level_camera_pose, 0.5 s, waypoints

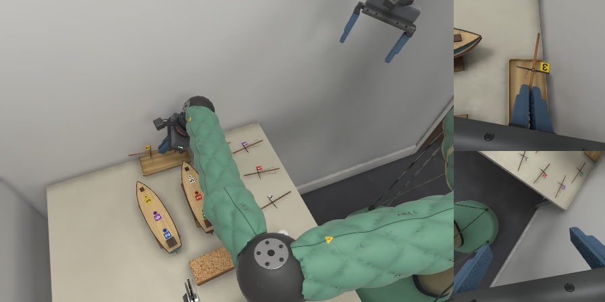R 336 497 669, -27 96 -11, -89 -20 41, 110. L -218 808 592, -62 79 -2, -12 -7 99, 4. Camera 895, -2 81 58, 100 2 0
R584624417473596489411480541110 L446702398438579498488493599004

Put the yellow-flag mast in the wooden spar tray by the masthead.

L448706399438578498488493599000
